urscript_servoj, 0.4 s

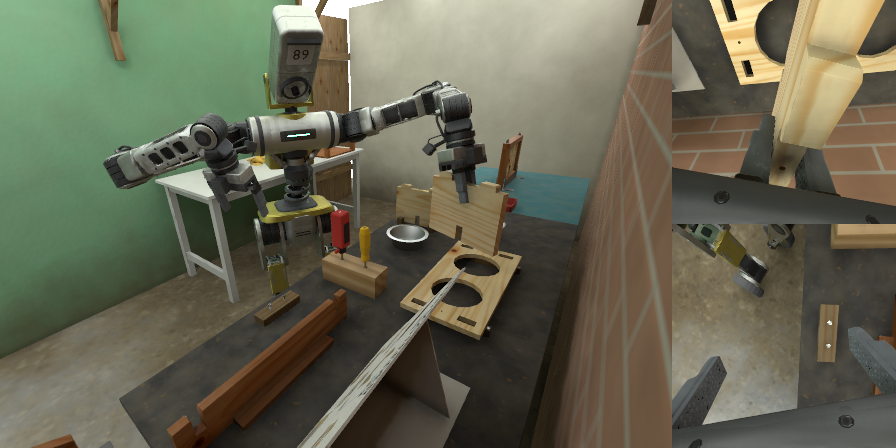R joints 77 59 -61 115 -70 105 -76, 347 -216 283, -22 22 -95, 71 70 0, 110. L joints 115 46 -114 83 -85 74 45, 568 289 298, 31 5 -95, -15 99 0, 18. Torso joints 463. Base. Camera 1130 -255 561, -86 31 -40, 36 93 -4
servoj([1.3403, 1.0367, -1.0627, 2.0010, -1.2292, 1.8371, -1.3185]) # right
rq_move(0) # right
servoj([2.0150, 0.7967, -1.9877, 1.4556, -1.4771, 1.2909, 0.7777]) # left
rq_move(213) # left
set_torso([0.463])
set_base([0.000, 0.000, 0.0000])

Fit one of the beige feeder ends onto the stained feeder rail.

servoj([1.3393, 1.0382, -1.0624, 2.0016, -1.2288, 1.8360, -1.3196]) # right
servoj([1.9712, 0.5242, -2.0005, 1.3984, -1.4741, 1.2743, 1.1021]) # left
rq_move(255) # left
set_base([0.000, 0.000, 0.0003])
